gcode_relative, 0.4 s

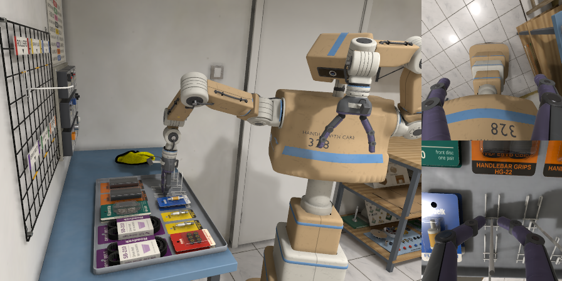R 71 -636 28, 5 -10 -99, -90 -43 0, 17, tips 0 -17 146, 0 17 147. L 281 -42 339, 0 0 -100, 0 -100 0, 126, tips 0 75 146, 0 -74 147. Base. Camera 1131 -384 566, -96 -7 -28, -9 99 7

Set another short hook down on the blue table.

T1 G91 G1 X0.0 Y0.0 Z0.0 A0.0 B0.0 C0.0 S1.5
T1 M100 (thumb) 0.0 9.6 -0.9
T1 M100 (index) 0.0 -9.8 -0.9
